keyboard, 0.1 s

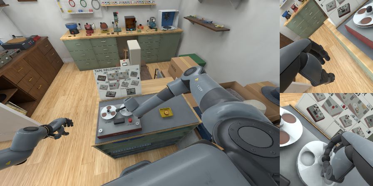R -99 652 414, 0 100 0, -29 0 96, 4, tips 17 31 107, 25 59 109, 6 45 64, -14 43 57. L -457 601 221, 0 100 -1, 14 0 -99, 35, tips 17 -21 124, 26 -73 125, 6 -72 124, -15 -72 121. Base. Head -19 49. Camera 752, 0 75 66, 100 0 0

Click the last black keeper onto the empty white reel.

R> r1 x4 thumb -2 -7 4 index 0 7 5
